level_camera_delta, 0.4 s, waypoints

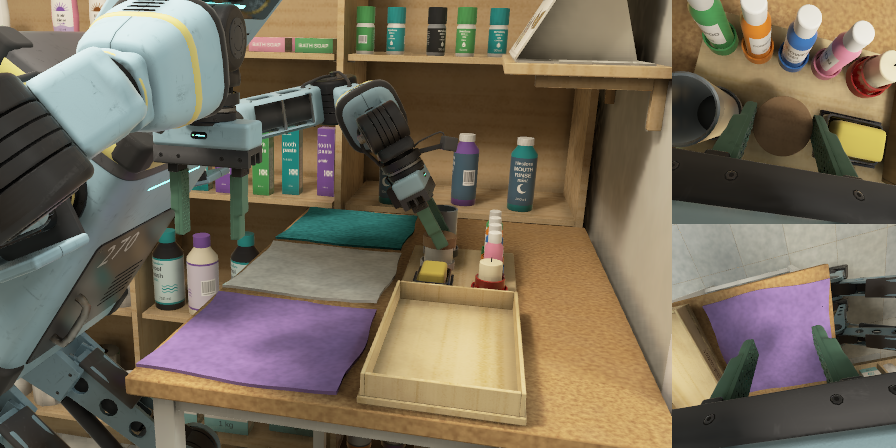R -141 215 739, -1 100 -1, -97 -1 23, 57. L 185 328 1089, 50 86 -12, -22 0 -98, 55. Base. Camera 397, 0 27 96, 100 -2 0

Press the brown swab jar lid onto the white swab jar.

R501500500 L499497500500500501490 B500500500
